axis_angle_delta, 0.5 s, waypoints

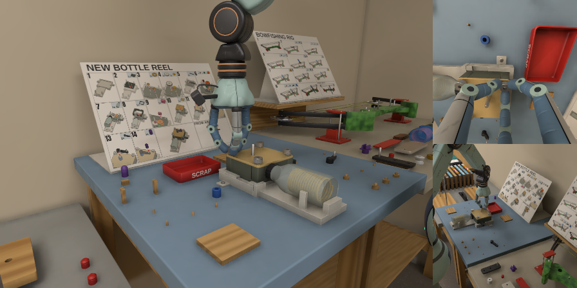R 423 233 77, 0 0 -100, 89 -46 0, 13, tips 0 -15 147, 12 8 146, -13 8 147. Base. Camera -22 610 243, 77 -58 -26, -60 -80 -1

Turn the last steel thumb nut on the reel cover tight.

position: 0.0 0.0 0.0; rotation: 0.00 0.00 -1.00 66.4; gripper: 0.0; thumb: 0.0 0.5 -0.2; index: -0.5 -0.4 -0.3; middle: 0.4 -0.4 -0.3
base: 0.0 0.0 0.0
